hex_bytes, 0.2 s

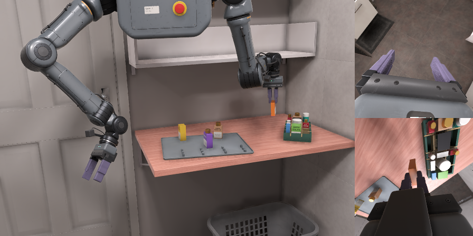R 476 357 1633, 5 100 2, 93 -4 -36, 18. L -323 483 1062, -37 74 -56, -62 26 74, 94. Base. Camera 536, -1 25 97, 100 4 0

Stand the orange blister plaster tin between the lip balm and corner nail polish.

94E9F58388357E07E5D3A800800800800800800000800800800
